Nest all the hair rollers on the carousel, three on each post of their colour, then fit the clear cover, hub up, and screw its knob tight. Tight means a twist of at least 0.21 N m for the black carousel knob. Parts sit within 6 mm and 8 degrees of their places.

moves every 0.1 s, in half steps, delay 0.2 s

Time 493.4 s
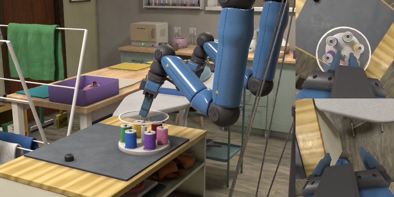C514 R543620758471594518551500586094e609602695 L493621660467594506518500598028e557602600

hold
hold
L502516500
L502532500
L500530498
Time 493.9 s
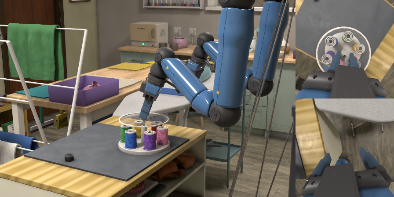C514 R543620758471594518551500586094e609602695 L493623660466594506518500598028e558602600

L500518498500500500513
L500508500
hold
hold
hold
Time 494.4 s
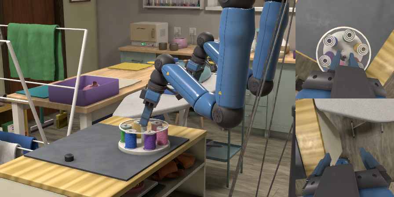C514 R543619758470594518551500586094e609602695 L493629659467594506518500598029e559602597

hold
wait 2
R500494500 L500494500
R500482500e500482500 L500480500e502482498
R500466500e502464500 L500466500e502464498
R502456500e500456500 L500456500e502456498
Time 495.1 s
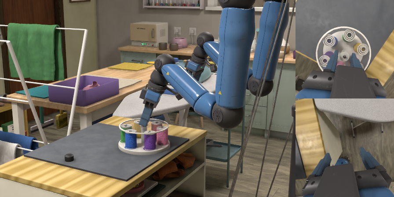C514 R543619758470594518551500586094e609602696 L493628660467594506518500598041e559602598

R502456498e500458500 L502456500e502458500
R500462500e502460498 L500462500e502460498
R500478500e502474498 L500478500e502474498
hold
hold
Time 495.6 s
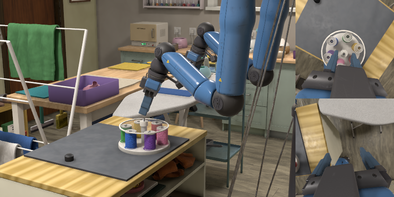C514 R543608758470594518551500586094e609591696 L493618660467594506518500598041e559591598

hold
hold
hold
L487494492
L469492485
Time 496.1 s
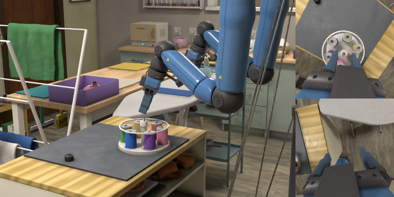C514 R543608758471594518551500586094e609590695 L493617660467594506518500598041e559590597

L443504473500498500500
L421518460500494498500
L412528453499492496500
L410532454499492496500
L410534454499492496500
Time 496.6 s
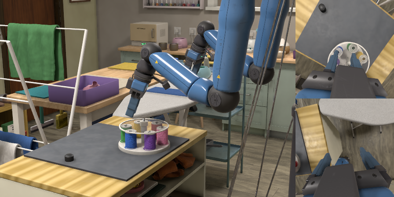C514 R543607758470594518551500586094e609590695 L479619652468594505515500599041e556590600

L412534453500492498500
L412534453500492498500
L410536454499492496500
L410538454499492496500
L412538455500492498500
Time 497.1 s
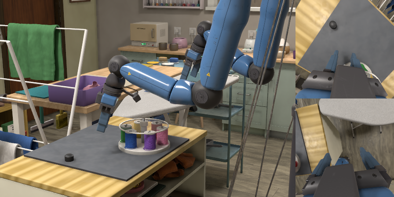C514 R543607758470594518551500586094e609590695 L457628641471596503508500600041e543588603

L418536458500494498500
L427534463500494498500
L447530474
L467522485
L485510492
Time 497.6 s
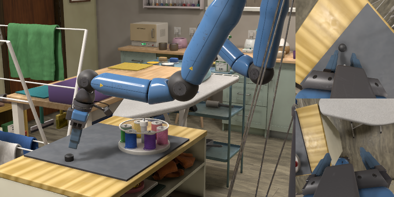C514 R543607758471594518551500586094e609590695 L432639628474597501501499600041e525582605

hold
hold
hold
hold
L502516500
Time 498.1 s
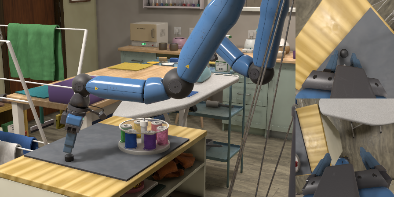C514 R543607758470594518551500586094e609590695 L429641627474597501501500600041e521580605

L502532500
L502532500
L500526502500500500484
L500516502
L500506500
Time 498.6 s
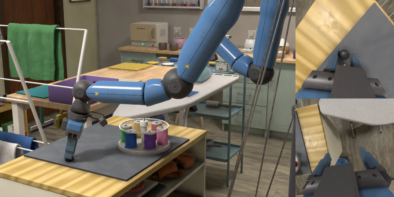C514 R543607758471594518551500586094e609590695 L429647627474597501501500600041e521580605

hold
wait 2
L500498500
L500482500
L504462501
L520442509500498500500
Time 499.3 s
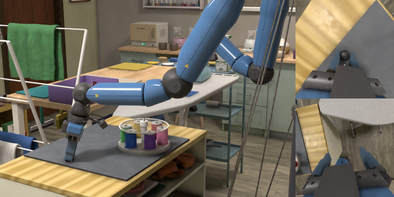C514 R543607758471594518551500586094e609590695 L429649627474597501501500600031e520579605

L539430518500494500500
L557428527500490500500
L568430534500486498500
L577438538500484498500
R500500500 L581450540500484500500
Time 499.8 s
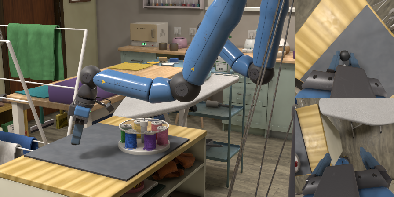C514 R543607758471594518551500586094e609590695 L437633630473596500497499600031e528583605

L586462543500486500500
L590472544500486498500
L592482546500484498500
L595492548500484498500
L595498548500486498500
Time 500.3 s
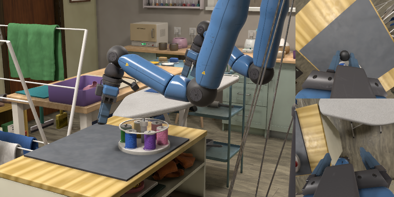C514 R543608758471594518551500586094e609590695 L460620642474596496483500598031e541587606

L593500548502486500500
L588502545502486500500
L579504540500490498500
L557506529500494498500
L533510517
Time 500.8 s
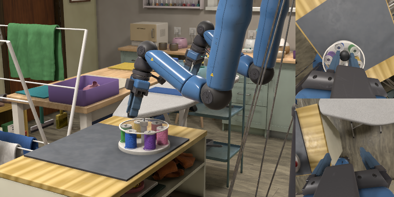C514 R543608758471594518551500586094e609590695 L485619655475596492469499595031e552589605

L515508508
hold
hold
hold
L498504500
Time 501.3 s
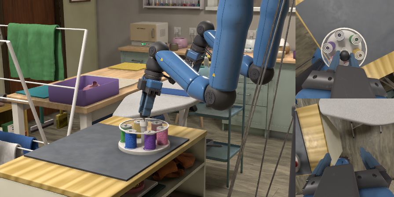C514 R543608758471594518551500586094e609590695 L494620659476597492466500594031e554589604

L498508502
L498512502
L500514500
L500510498
hold
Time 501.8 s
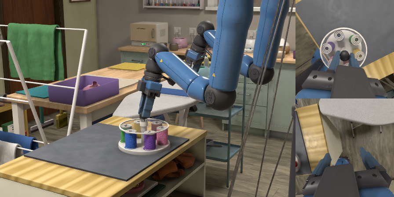C514 R543608758470594518551500586094e609590695 L493622660476597492466500594031e554589604

hold
L500500500
L500502500500500502511
hold
L498500500500500500500
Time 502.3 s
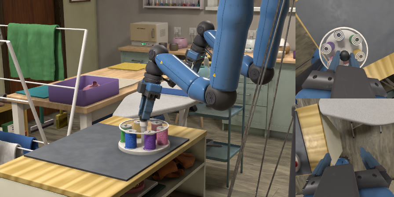C514 R543608758470594518551500586094e609590695 L494623659476597492466500594031e554589604

hold
hold
hold
L502502500506500485500
L504504499510500472500
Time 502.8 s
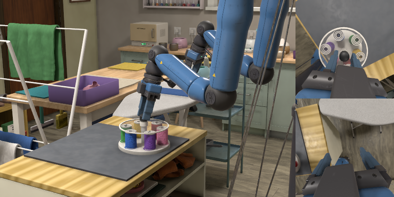C514 R543608758471594518551500586094e609590695 L493624660475597492466500594042e555589604

L502502500511500468500
L500502500511502470500
L500502500507500483500
hold
hold
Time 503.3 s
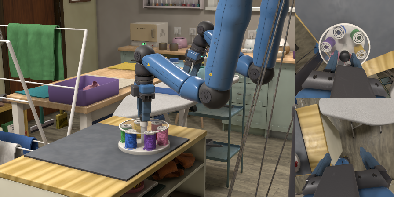C514 R543608758471594518551500586094e609590695 L494624659499600500467499594042e550589606

L502498500500500500483
hold
hold
hold
hold
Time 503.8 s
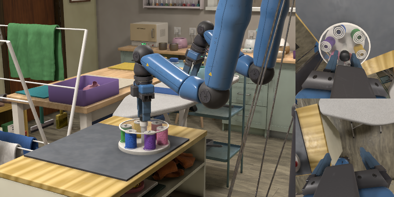C514 R543608758470594518551500586094e609590695 L494624659500600501466499594042e549589606

hold
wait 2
L500502500
L500502500500508500500
L500502500498546500500
L500502500498584500500
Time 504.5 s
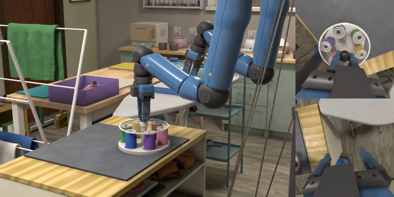C514 R543607758470594518551500586094e609590695 L494624660500600501467499594031e549588606

L500502500500602500500
L500502500500606500500
L500502500498606500500
L500502500498606500500
L500502500500608502500
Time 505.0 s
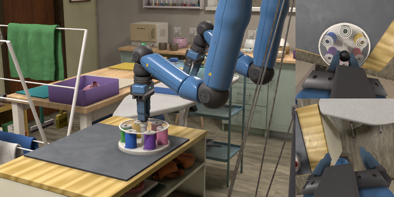C514 R543608758470594518551500586094e609590695 L494624660500600501548499588031e549588606

L500502500500608502500
L500502500498606502500
L500502500498606502500
L500502500498606500500
L500502500500606500500
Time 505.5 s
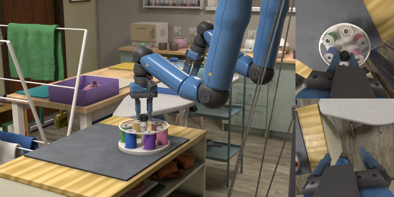C514 R543608758470594518551500586094e609590695 L494624660500600501600500506031e549588606

L500502500500606502500
L500502500500606502500
L500502500500606502500
L500502500500606502500
L500502500500606500500
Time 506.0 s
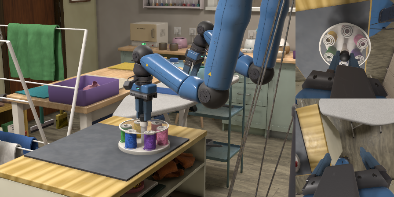C514 R543608758470594518551500586094e609590695 L494624660500600500558500418031e549588606

L500502500500606500500
L500502500500606502500
L500502500500600500510
L500502500500560500508
L500502500500520500500
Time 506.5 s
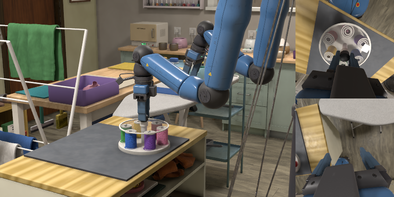C514 R543608758470594518551500586094e609590695 L494625660500600500462500407031e549588606

L500502500500504500500
hold
hold
L500500500500454500500
L500500500500406500500
L500500500500392500500
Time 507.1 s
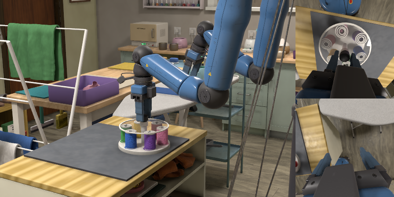C514 R543608758471594518551500586094e609590695 L494625660500600500446500416039e549588606

L500500500500392500500
L500500500500390500500
L500500500500390500500
L500500500500392500500
L502498500500392500500
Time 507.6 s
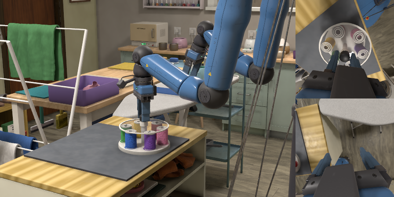C514 R543608758470594518551500586094e609590695 L494625660500600500540500408039e549588606

L502498500500390500500
L500500498502390500500
L500500498502392500500
L500500500500392500500
L500500500500390500500
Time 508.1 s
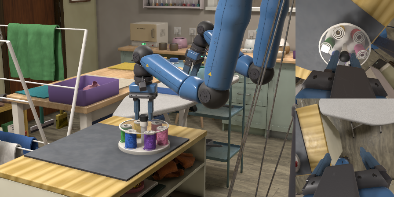C514 R543608758470594518551500586094e609590695 L494625660500600500599500488039e549589606

L500500500500390500500
L500500500500390498500
L500498500502392500500
L500498500502392500500
L502500500500392500500
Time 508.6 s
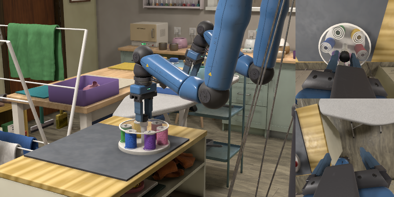C514 R543608758470594518551500586094e609590695 L494625660500600500560500580039e549588606

L500500500500390500500
L500500500502390500500
L500500500502392500500
L500500500500392498500
L500500500500390498500
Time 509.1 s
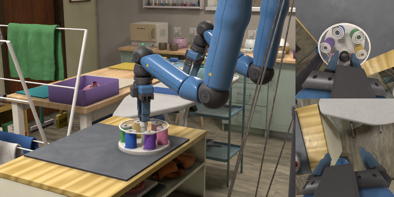C514 R543608758470594518551500586094e609590695 L494625660500600500460499592039e549589606

L500498500500390500500
L502498500500392500500
L502500500500392500500
L500500500500390500500
L500500500500398500483
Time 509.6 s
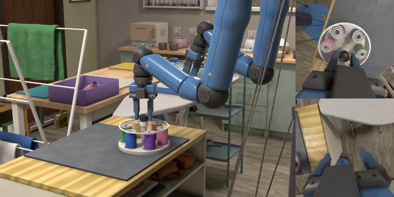C514 R543608758471594518551500586094e609590695 L494625660500600500401500512039e549588606

L500500500500442500500
L500500500500494502500
L500498500500548502500
L500498498500588500500
L500498498500604500500
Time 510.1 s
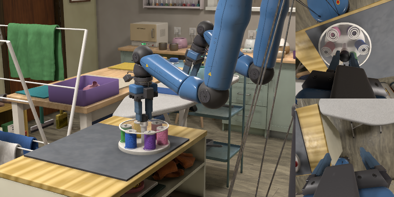C514 R543608758471594518551500586094e609590695 L494625660500600500414500450031e549588606

L500498498500608500500
L500498498500610500500
L500498498500610502500
L500498498500608502500
L500498500500608500500
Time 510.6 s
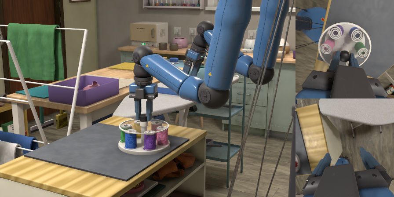C514 R543608758470594518551500586094e609590695 L494625660500600500409500541030e549589606

L498498500500608502500
L498498500500608502500
L498498500500610502500
L498498500500608502500
L498498500500608502500
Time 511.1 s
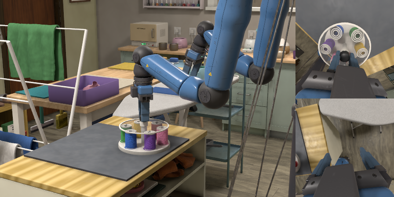C514 R543607758470594518551500586094e609590695 L494625660500600500489500599030e549589606

L498498500500608502500
L498498500500608502500
L498498500500608502500
L498498500500608502500
L498498500500610502500
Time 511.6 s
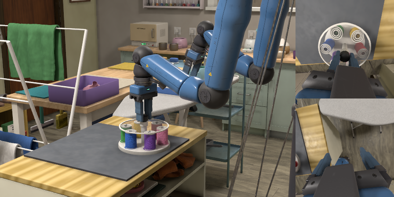C514 R543608758470594518551500586094e609590695 L494625659500600500580500560030e549589606

L500498500500610502500
L500498502500608502500
L500498502500608502500
L500498502500608502500
L500498500500608502500
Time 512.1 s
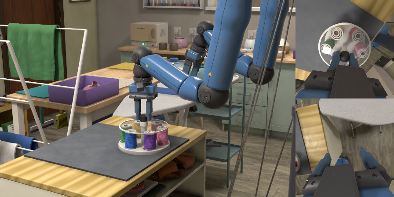C514 R543608758471594518551500586094e609590695 L494625659501600500592500461030e549588606

L500498500500610502500
L500498500500608502500
L500498500502608502500
L500498500502608500500
L500498500500602500510
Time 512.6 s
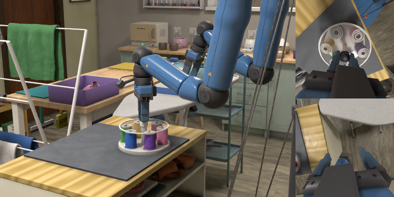C514 R543608758471594518551500586094e609590695 L494625659500600500513500401030e549588606

L500498500500562500509
L500498500502520500500
hold
L502500500500500500500
hold
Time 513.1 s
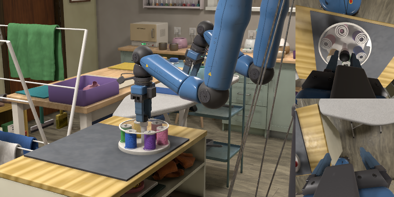C514 R543608758471594518551500586094e609590695 L493625660500600500446500416039e549588606

hold
hold
hold
L500500498500454500500
L500500498500408500500
L502498500500392500500
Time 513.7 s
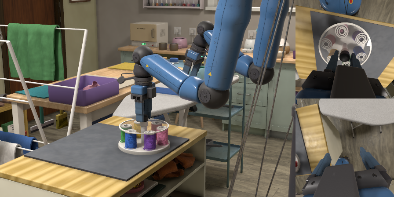C514 R543608758471594518551500586094e609590695 L494625660500600500450500413039e549589606

L502498500500390500500
L500500500500390500500
L500500500500392500500
L500500500502392500500
L500500500502392500500
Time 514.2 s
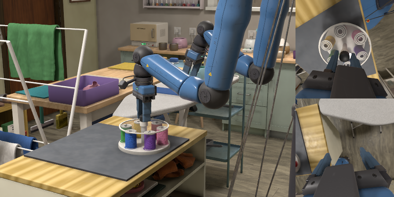C514 R543608758470594518551500586094e609590695 L494625659500600500549500413039e549589606

L500500500500390500500
L500498500500390500500
L500498500500392498500
L500500500500392498500
L500500500500392500500
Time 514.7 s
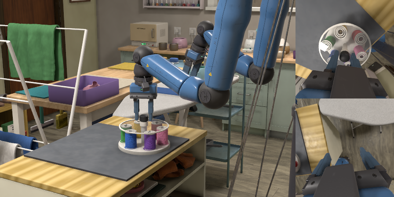C514 R543608758470594518551500586094e609590695 L494625660500600500600500499039e549589606

L502500500502392500500
L502500500502390500500
L500498500500390500500
L500498500500392500500
L500500500500392500500
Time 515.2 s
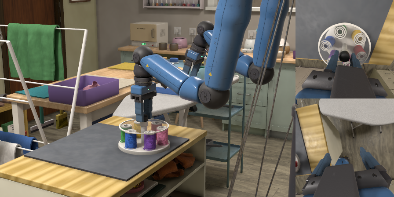C514 R543608758471594518551500586094e609590695 L494625660500600501551500586039e549589606

L500500500500390500500
L500500500500390500500
L500500500502392500500
L500500500502392500500
L502498498500390500500
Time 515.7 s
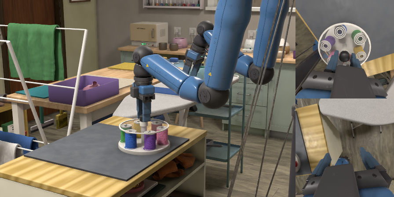C514 R543608758471594518551500586094e609590695 L494625660500600500451500587039e549589606

L500498498500390500500
L500500500502392500500
L500500500502392500500
L500500500500390500500
L500500500500398500482
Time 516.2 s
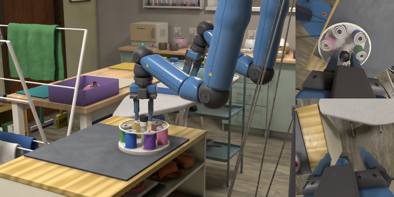C514 R543608758470594518551500586094e609590695 L494625659500600501400500502039e549589606

L500500500500442500500
L502498500500494500500
L500498500500548500500
L500498500500588500500
L500498500500604500500
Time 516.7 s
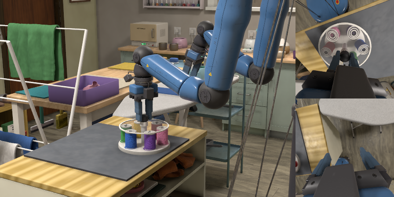C514 R543608758471594518551500586094e609590695 L494625660500600500411500454030e549589606

L500498500500610500500
L500498500500608500500
L500498500498608500500
L500498500498608500500
L500498500500608500500
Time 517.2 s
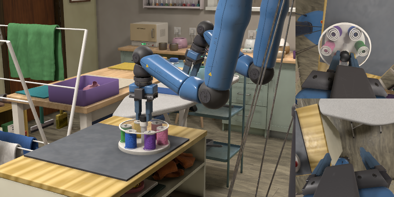C514 R543608758471594518551500586094e609590695 L494625660500600501409500541030e549589606

L500498500500610500500
L500498500500610500500
L500498500500608502500
L500498500500608502500
L500498500500608500500
